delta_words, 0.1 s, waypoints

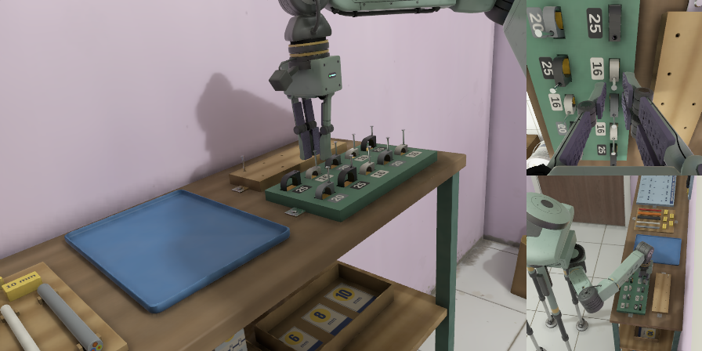R 67 205 689, 0 100 0, -69 0 72, 20. Base. Camera 268, -4 33 94, 99 13 0

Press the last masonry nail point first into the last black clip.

R up 12 cw 1 B500500500
